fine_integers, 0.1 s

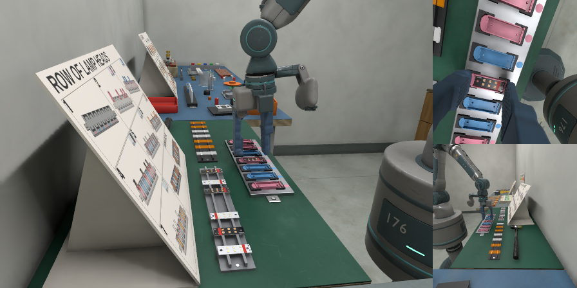R 398 -230 40, -11 4 -99, -96 27 11, 49. Base. Camera 783 357 310, -39 -85 -35, -91 40 2
39756,-23018,4004,18557,-24508,-1477,4883,0,0,0

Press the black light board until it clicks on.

39782,-22978,4471,18560,-24513,-1454,4883,1,-18,0
